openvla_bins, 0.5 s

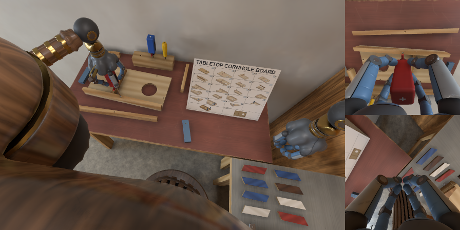R 461 129 683, 0 45 89, -24 87 -44, 11, tips 0 -15 179, 16 0 179, 0 16 179, -16 0 179. L -305 -175 841, 0 44 90, -82 51 -25, 48, tips 0 32 178, 31 -1 177, -1 -35 178, -36 0 178. Base. Camera 877, 0 -45 -89

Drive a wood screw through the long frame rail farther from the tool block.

128 128 128 128 128 128 15 128 128 128 128 128 128 128 128 128 128 128 128 128 129 129 128 128 128 43 128 128 128 128 128 128 128 128 128 128 128 128 128 128 128
